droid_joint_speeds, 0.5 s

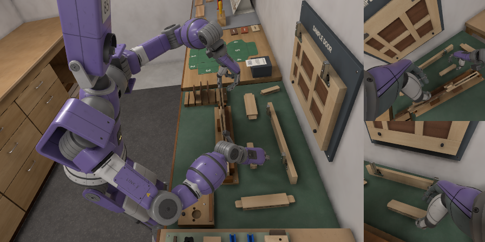R joints 60 21 -57 86 25 -53 63, 558 20 55, 0 42 -91, 100 0 0, 51, tips 15 13 124, 24 80 126, 6 80 125, -10 41 66. L joints 107 54 -70 111 80 -95 56, 468 190 317, -33 -4 -94, -95 -1 33, 22, tips 15 -28 125, 24 -65 125, 6 -65 125, -10 -40 66. Torso joints 469. Base. Camera 464 -635 908, -18 72 -67, 98 7 -19

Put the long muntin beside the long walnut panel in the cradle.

[-0.01, -0.02, 0.00, -0.05, 0.00, 0.04, -0.01, 0.56, 0.000, 0.011, 0.000, 0.000, -0.010, 0.000, 0.000, -0.010, 0.000, 0.000, 0.000, 0.000, 0.00, 0.00, 0.00, 0.00, 0.00, 0.00, 0.00, 0.77, 0.000, 0.000, 0.000, 0.000, 0.000, 0.000, 0.000, 0.000, 0.000, 0.000, 0.000, 0.000, 0.000, 0.000, 0.000, 0.000]
